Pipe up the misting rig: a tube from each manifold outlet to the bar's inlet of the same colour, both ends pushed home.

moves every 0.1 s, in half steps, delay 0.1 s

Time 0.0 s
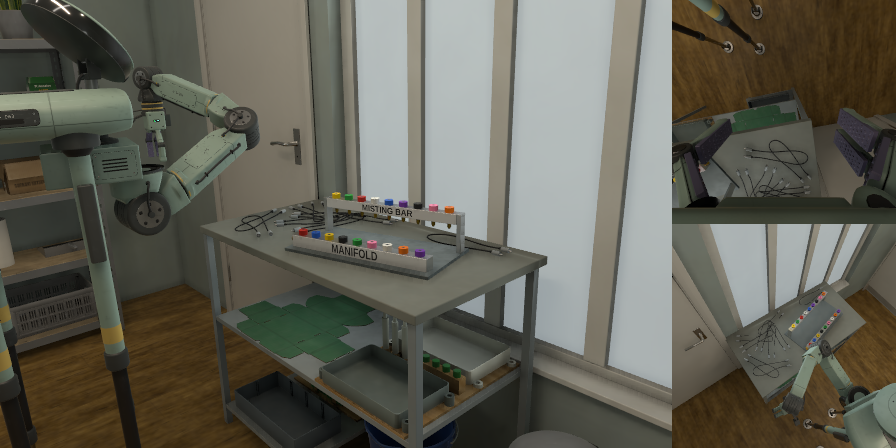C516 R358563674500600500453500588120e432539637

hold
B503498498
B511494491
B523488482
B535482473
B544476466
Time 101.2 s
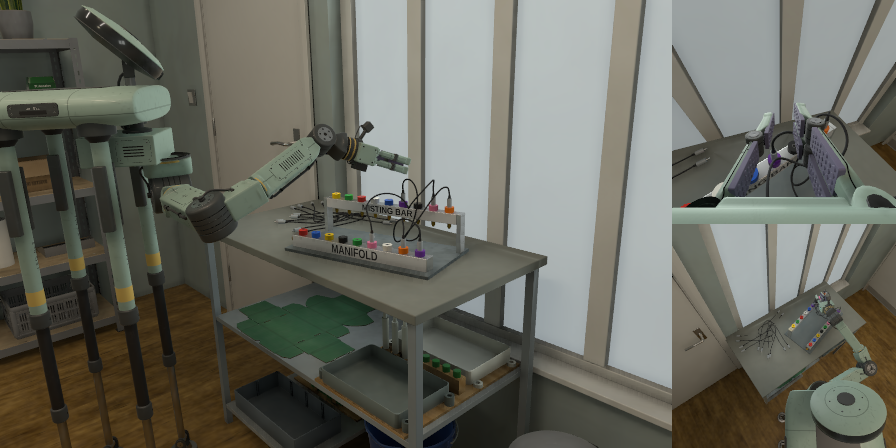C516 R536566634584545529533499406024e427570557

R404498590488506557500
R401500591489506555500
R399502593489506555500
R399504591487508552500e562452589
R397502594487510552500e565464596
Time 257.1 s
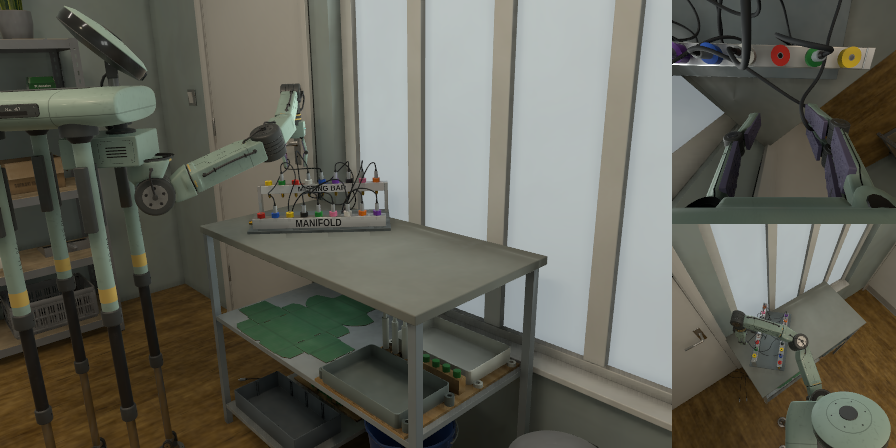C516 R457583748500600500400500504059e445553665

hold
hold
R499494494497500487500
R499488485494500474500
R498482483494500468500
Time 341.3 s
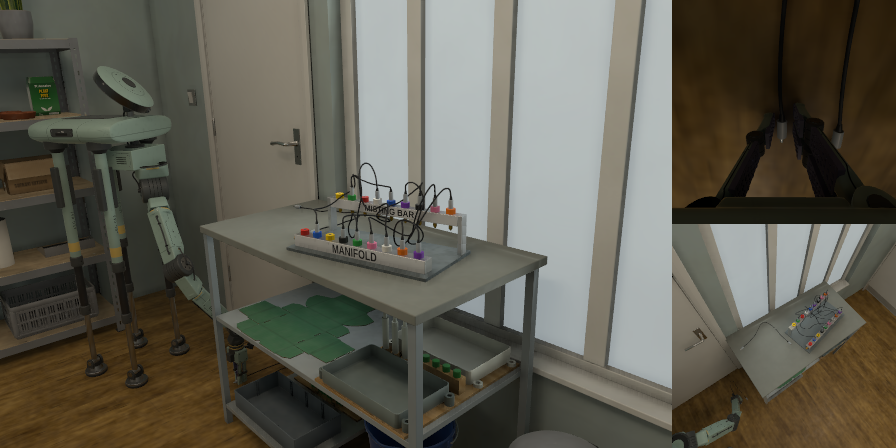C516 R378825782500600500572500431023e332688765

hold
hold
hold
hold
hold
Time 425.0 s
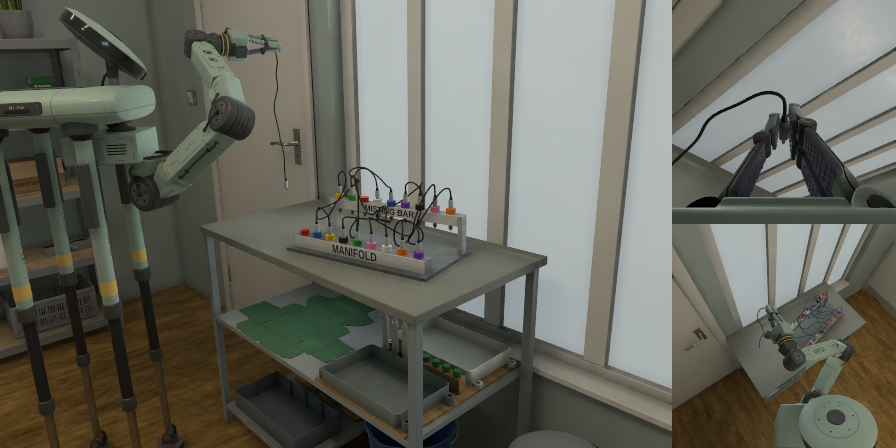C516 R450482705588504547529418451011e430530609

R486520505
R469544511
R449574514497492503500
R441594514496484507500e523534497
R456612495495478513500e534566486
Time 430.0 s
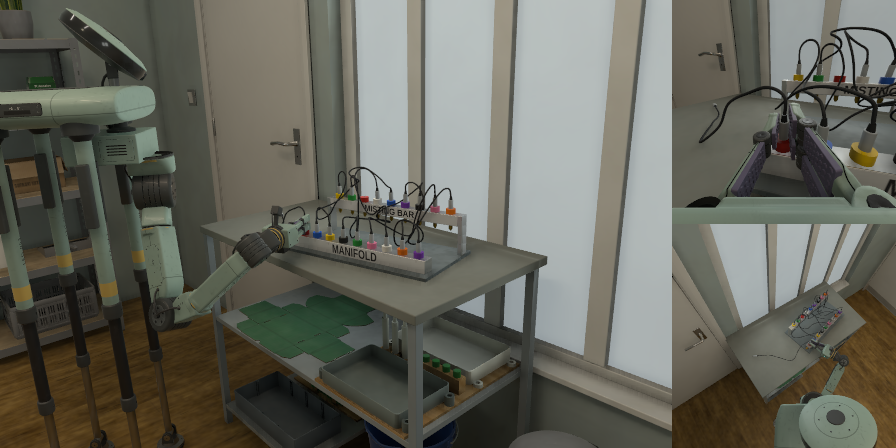C516 R470608633544498590590498456011e375664605

hold
R498498500502500500513
hold
hold
R500500500
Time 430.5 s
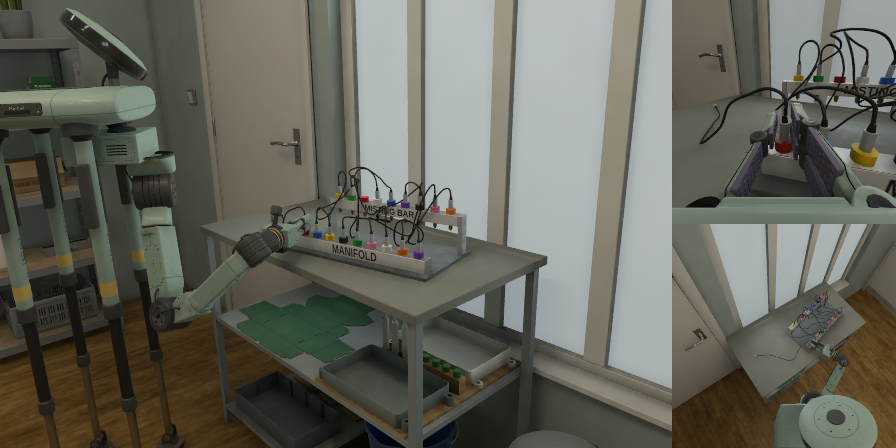C516 R470608633544497590590499456020e375664605

hold
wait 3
R489498479
R478490455
R473460442
R475424451500500502500
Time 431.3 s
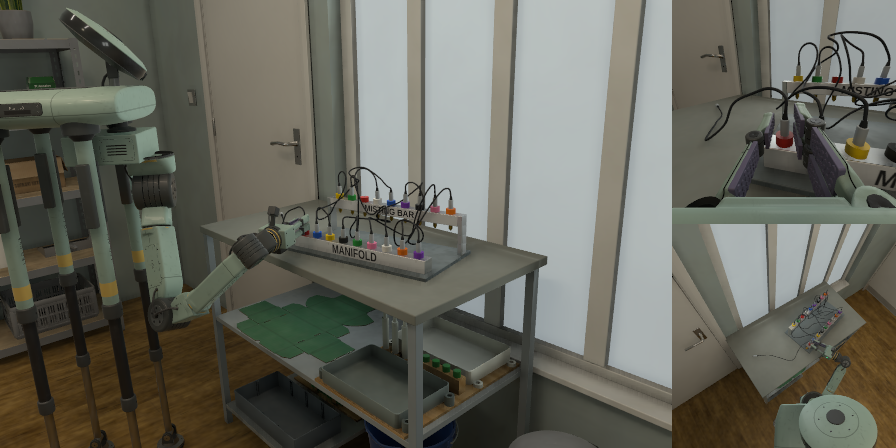C516 R468607628544497590590499456024e374663603

R484394473496500516500e512436400
R495382503496500532500e523412382
R502390533494504550500
R506410561494508565500
R506434584493512572500
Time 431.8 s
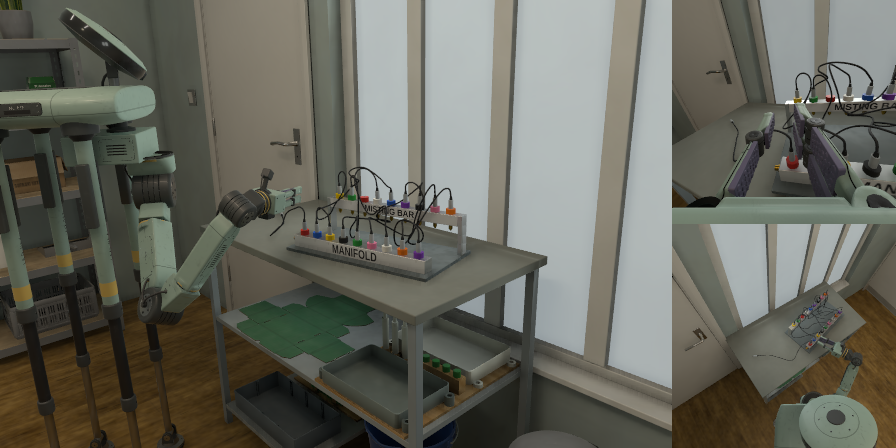C516 R464582624544510589587517454024e379644577

R507456597493518572500
R505476604491524572500
R505492604491526572500
R503504604491532572500
R505514598488536567500
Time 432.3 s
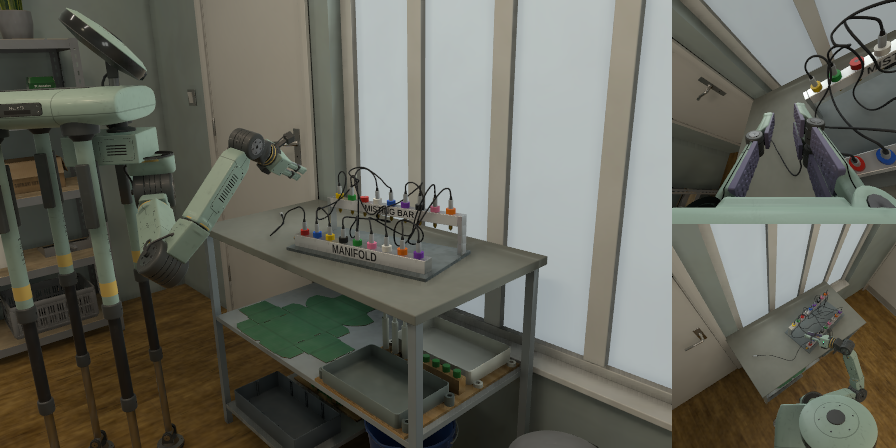C516 R466571649540546579551561439024e393606559

R502522599486542567500
R500528599484546564500
R499530595484548558500
R499532595482552555500
R497536594479554551500e575380599
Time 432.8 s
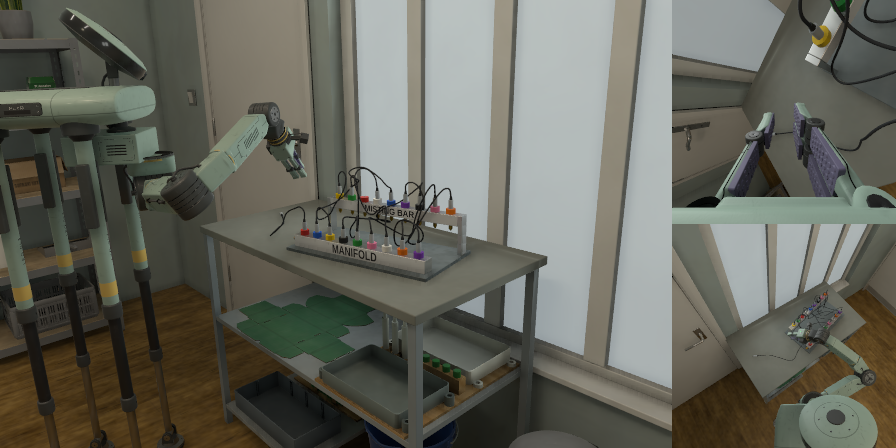C516 R467577675529577557485563424024e411565566

R497538594478558548500e590422619
R496540594477558542500e602472630
R495546598474560539500e602496645
R494550601473560535500e586498655
R493550603472560528500e568504659
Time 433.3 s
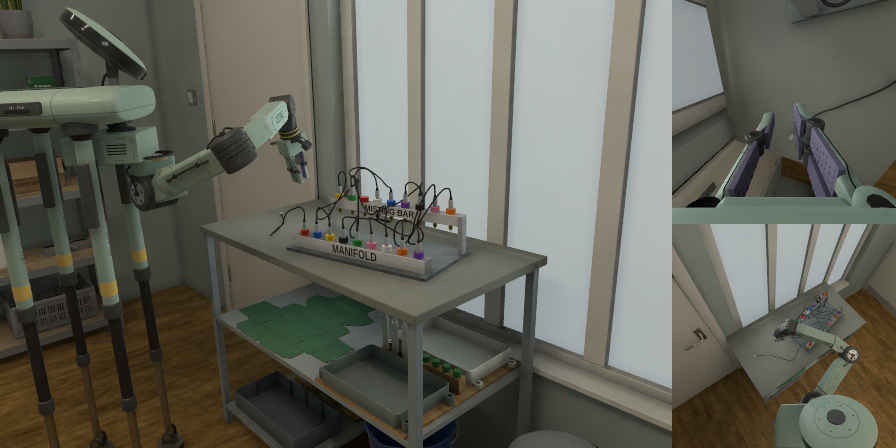C516 R466587700514595528427529438024e435548598

R492552607472556522500e550500665
R493556605475550519500e530502656
R495564587483536510500
R498566559491518504500
R500554527
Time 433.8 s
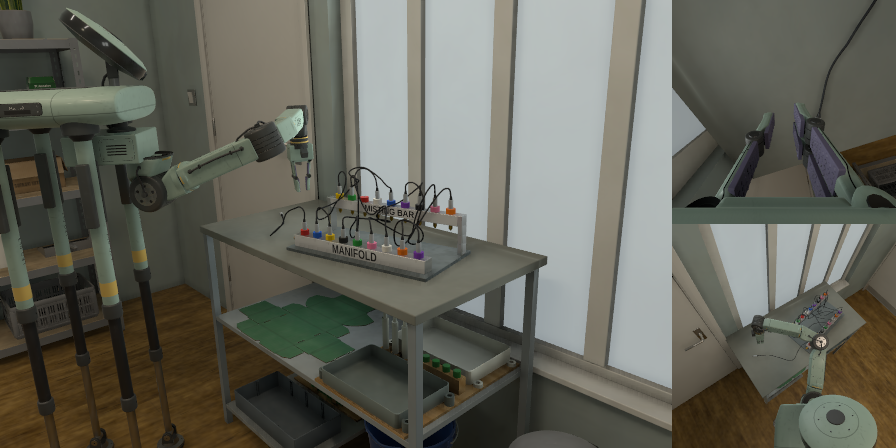C516 R464602727501600501403501475024e447550638

R500540508
R500524500502500499500
R500512500
R500506500
hold
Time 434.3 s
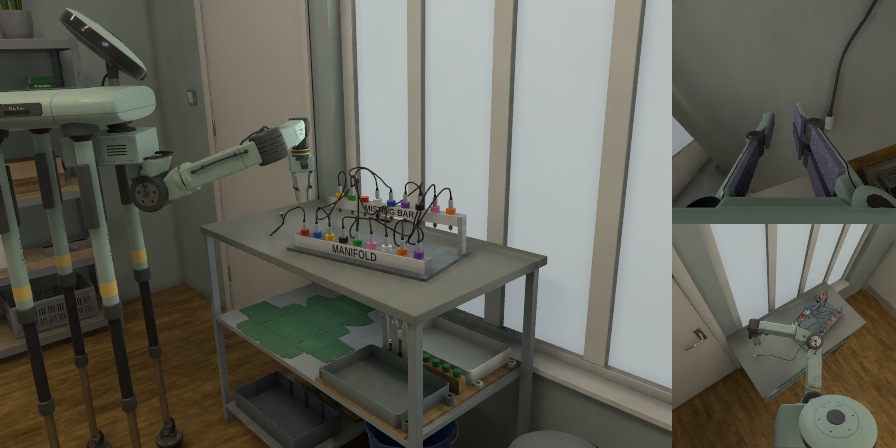C516 R464611730501600499403500478024e449553642

hold
hold
B495500500
B483500500
B468500500
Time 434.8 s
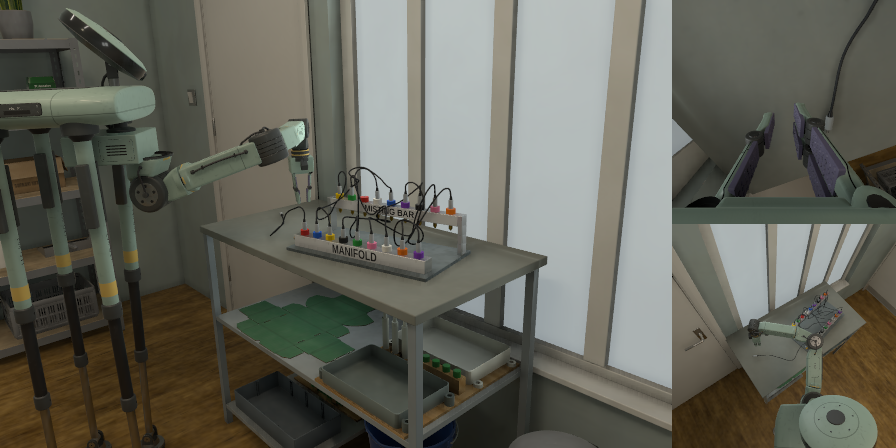C516 R462612730500600500403500478024e446553641

B457500500
B457500500
B467500500
B485500500
hold
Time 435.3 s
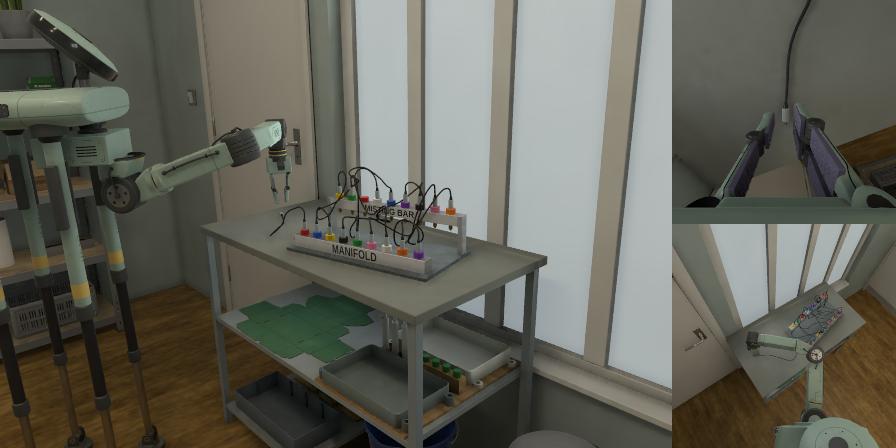C516 R443611729501600500403501477024e429553641

hold
hold
hold
hold
hold
R498528501500498500500
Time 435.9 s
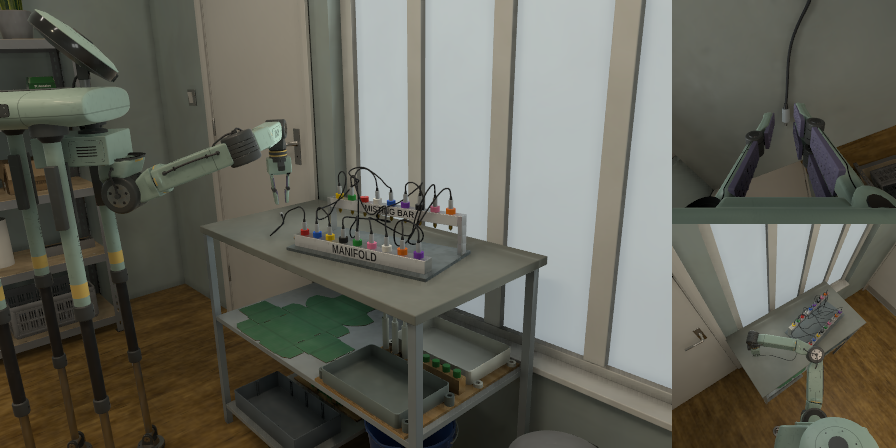C516 R445612729501600500403501478024e429553640

R494552501
R496560501500498502500
R498546500
R500530500
R500520500
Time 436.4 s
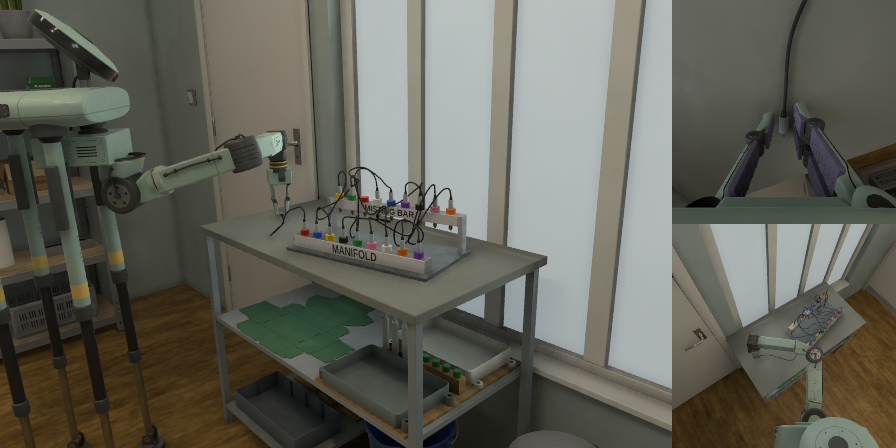C516 R444623730500600500403500476024e431559640

R500510500
R500506500
hold
R500502500500500500490
R500502500500500500490
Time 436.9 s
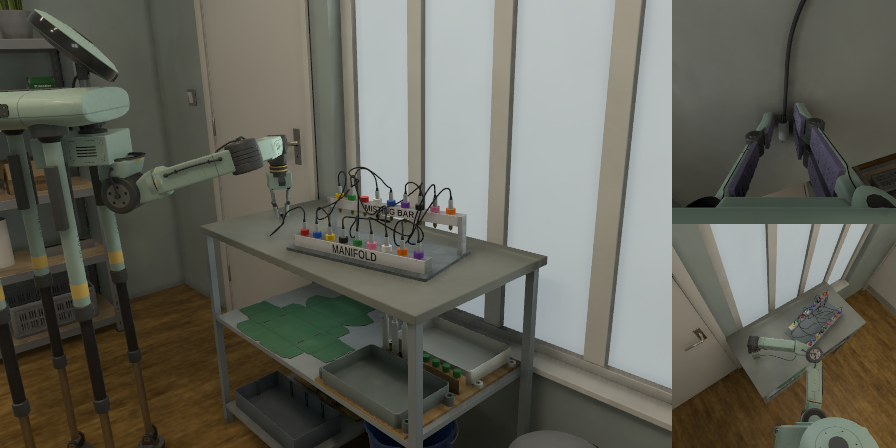C516 R444625730500600500403500476024e431559640

R500502500500500500490
R500502500500500500482
hold
hold
hold
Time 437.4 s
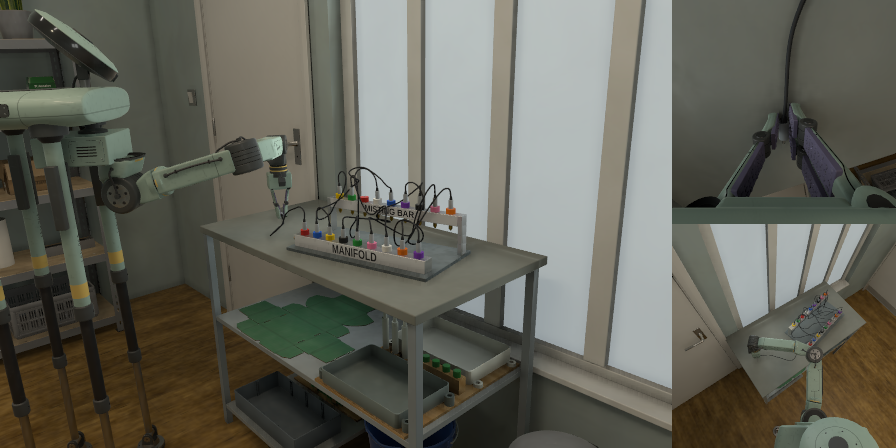C516 R444625730500600500403500476012e431560640

hold
hold
hold
hold
hold
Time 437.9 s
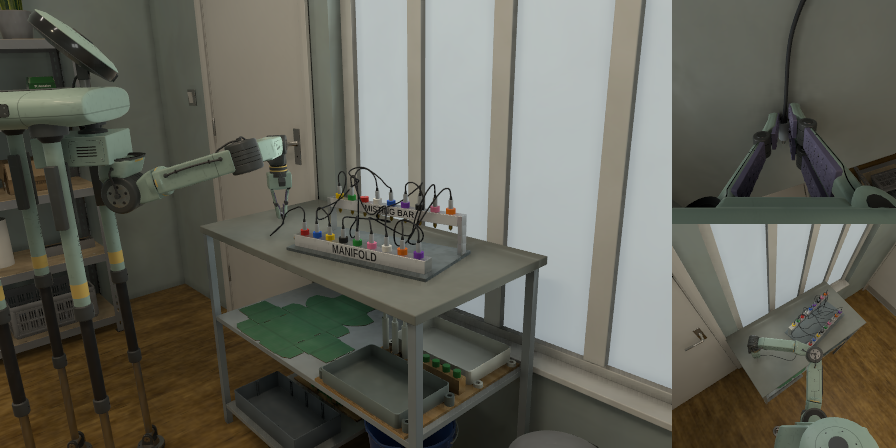C516 R444625730500600500403500476011e431560640

R503478486
R507454471502500499500
R511426455512500493500
R516414442524498485500
R525410432533494473500e468476362
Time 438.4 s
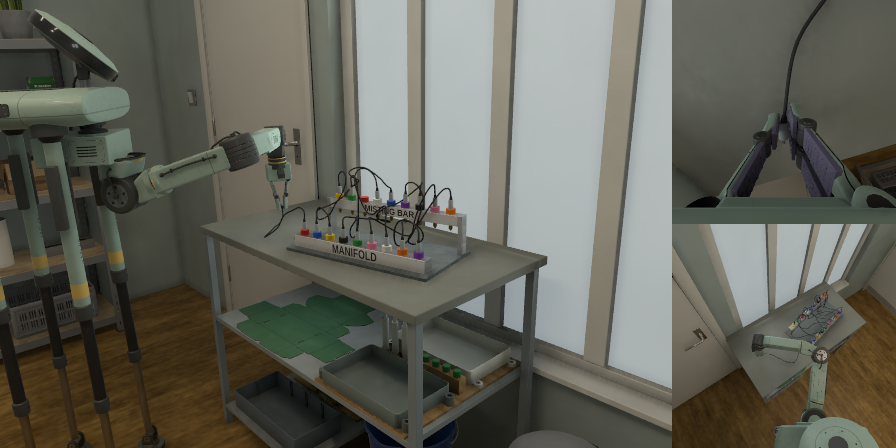C516 R445614723504600506403505476011e429555633

R531410425540490464500
R533416426538488456500
R536420429535486449500
R535424432531482442500
R535426434526480436500
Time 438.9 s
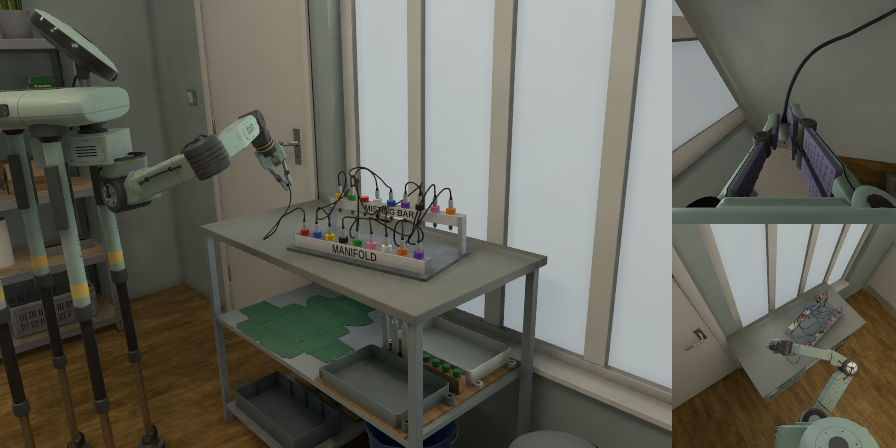C516 R454591703538584540417550475011e416552594

R535428434519480432500
R535432434511480429500
R537442435504478427500
R538452431500476426500
R542462428493476426500
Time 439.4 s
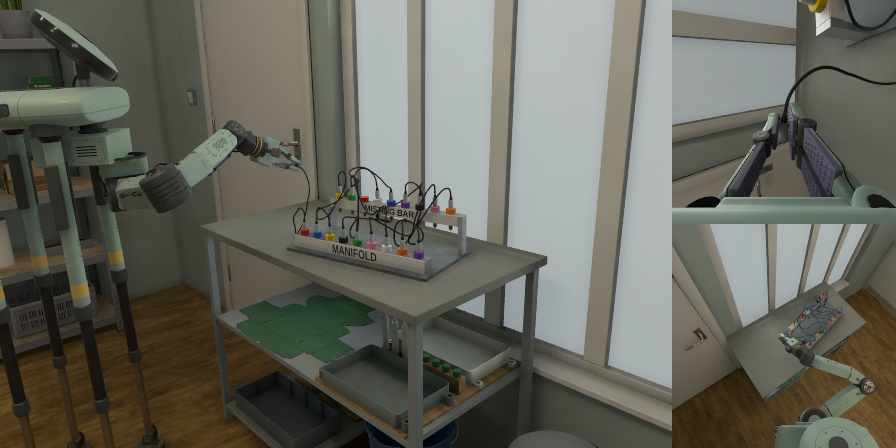C516 R463572684570538560476592470011e391570564

R545470425490478425500e418574449
R546476423483478428500
R545482425480476431500
R547484427479476435500
R548486429478478439500e459386500
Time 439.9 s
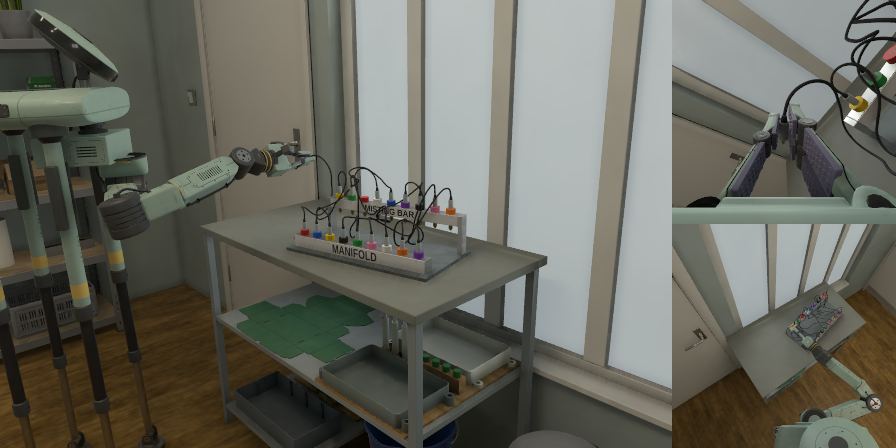C516 R475566664568502573542580458011e371573554

R550490430476478440500e488390516
R556496431471474441500e521428524
R566504432469470443500
R572514435470470445500
R579524439471470450500e594508544
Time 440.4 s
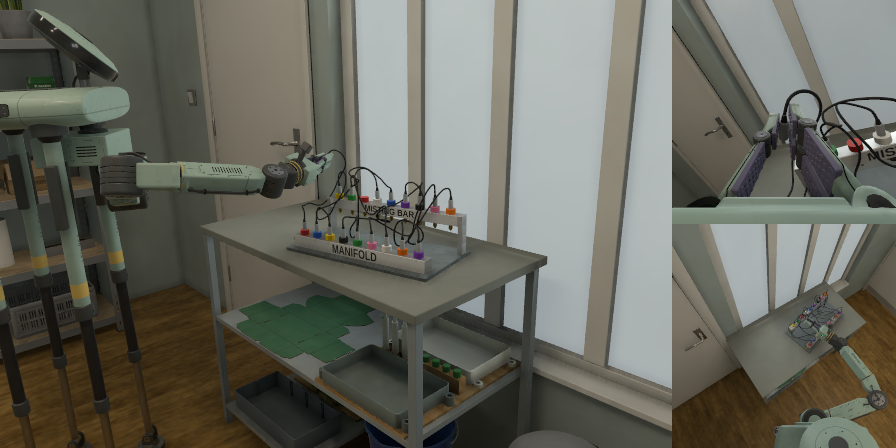C516 R489565647549493587581540457011e374556559

R581534446474472456500e605512557
R579542456476474463500e610510572
R576548467480478470500e609522583
R570550482490488483500e595538575
R563548497e571540563
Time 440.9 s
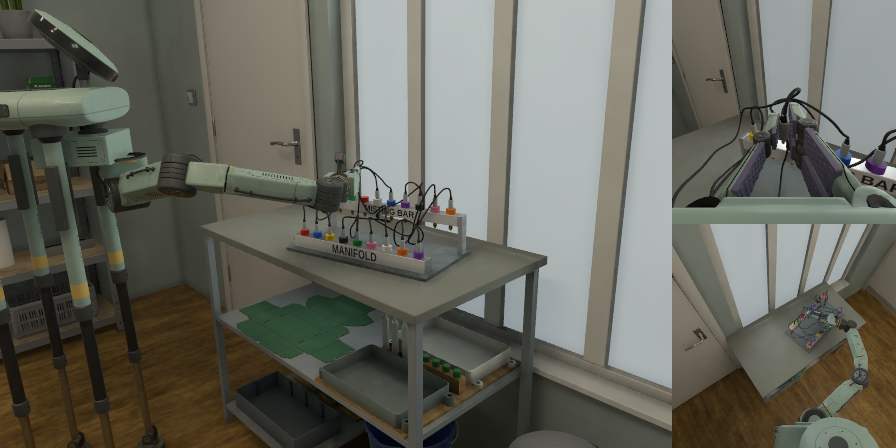C516 R511578635524500597597501476011e407562579

R542536512500502498500
R521522524
R507510520
R503504511
hold
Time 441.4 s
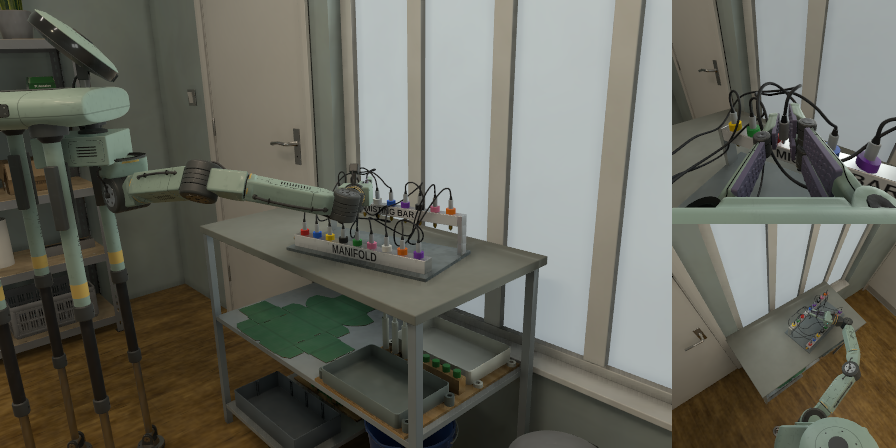C516 R517584638525500597597499475011e413566585

hold
R500500500
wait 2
R502500509
R503500521
R503500532
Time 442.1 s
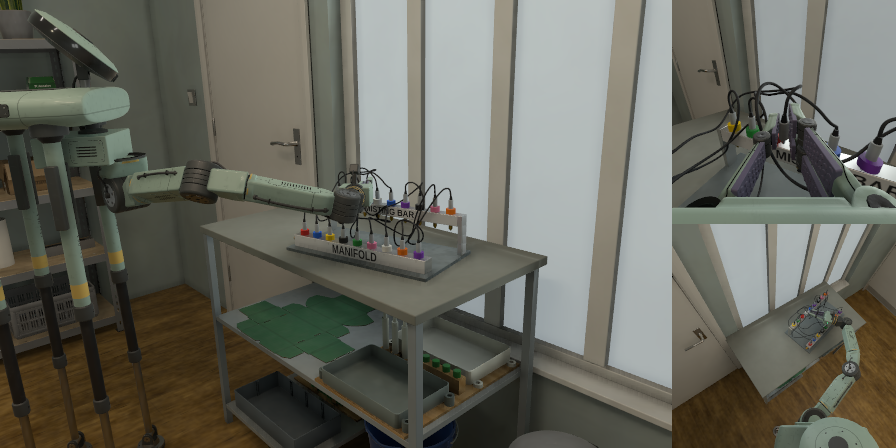C516 R517584639525500597597500475011e413566585

R502502535
R500502535
R496504534
R493504527
R491504518
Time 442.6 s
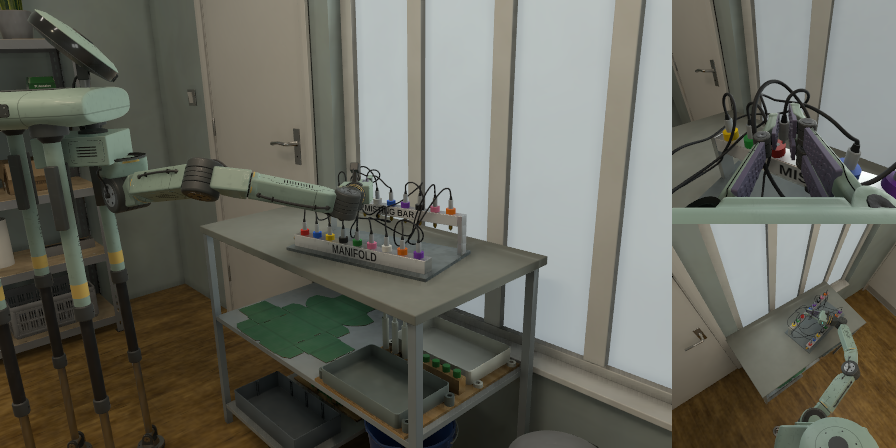C516 R517584648525500597597500475011e413565586

R495502513
R496500507
hold
hold
hold
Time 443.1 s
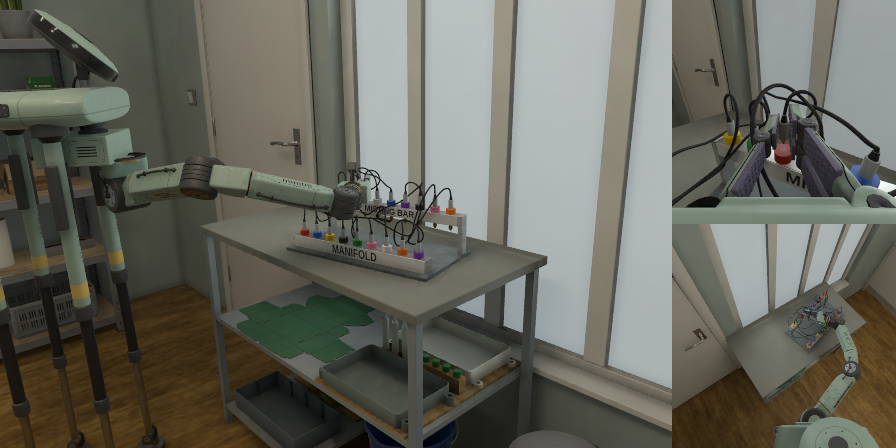C516 R516585651525500597597500475011e413563585

R498506501
R497512503499500496500
R498516501
R500514500
R500516500
R500518500500500502500
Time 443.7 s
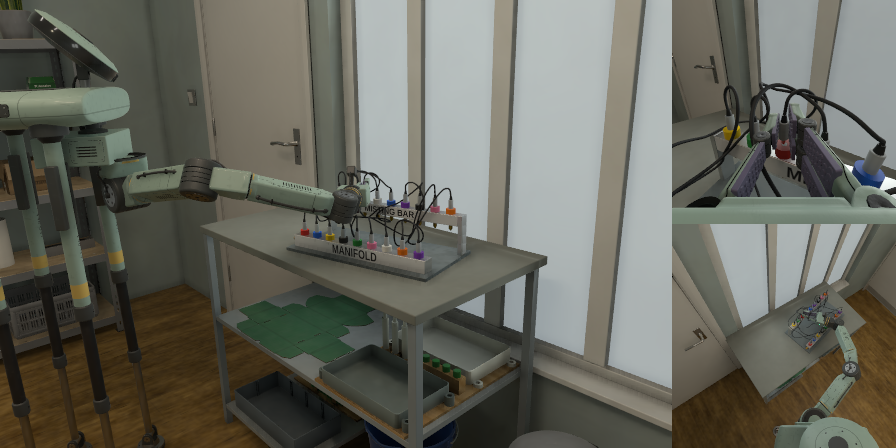C516 R515588651525500597597498475011e413565585

R500526502497498503500
R500532502495498505500
R500538502493498504500
R502540500492500506500
R502542500
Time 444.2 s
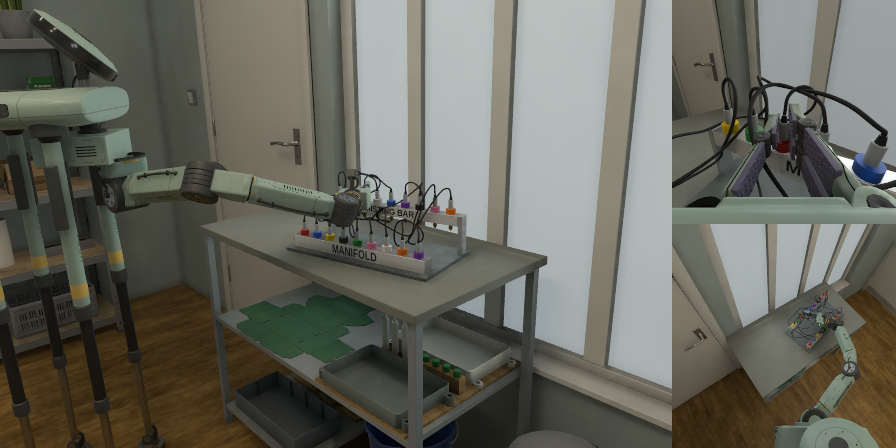C516 R516590651525500597597497475011e414566585

R502540500
R500530502495500505500
R500518502497500503500
R498506501498498501500
R498498501500498500500
